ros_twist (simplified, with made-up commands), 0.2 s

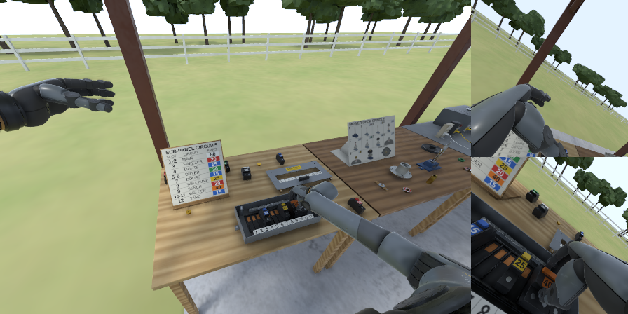R 549 -471 66, 1 0 -100, 100 -2 1, 34, tips 16 20 123, 26 70 125, 6 70 125, -13 42 57. L 582 140 642, 19 -95 -27, -98 -18 -5, 96, tips 17 13 122, 29 -106 124, 6 -107 125, -18 -107 121. Base. Camera 128 -23 768, 76 -24 -61, -30 -95 0

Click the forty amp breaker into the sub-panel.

right_twist: {linear: {x: 0.000, y: 0.000, z: 0.044}, angular: {x: 0.00, y: 0.00, z: 0.00}}
right_gripper: {position: 0.019}
right_thumb: {thumb_x: 0.000, thumb_y: 0.000, thumb_z: 0.000}
right_index: {index_x: 0.000, index_y: 0.000, index_z: 0.000}
right_middle: {middle_x: 0.000, middle_y: 0.000, middle_z: 0.000}
right_ring: {ring_x: 0.000, ring_y: 0.000, ring_z: 0.000}
left_twist: {linear: {x: 0.000, y: 0.000, z: 0.000}, angular: {x: 0.00, y: 0.00, z: 0.00}}
left_gripper: {position: 0.096}
left_thumb: {thumb_x: 0.000, thumb_y: 0.000, thumb_z: 0.000}
left_index: {index_x: 0.000, index_y: 0.000, index_z: 0.000}
left_middle: {middle_x: 0.000, middle_y: 0.000, middle_z: 0.000}
left_ring: {ring_x: 0.000, ring_y: 0.000, ring_z: 0.000}
cmd_vel: {linear: {x: 0.000, y: 0.000}, angular: {z: 0.00}}
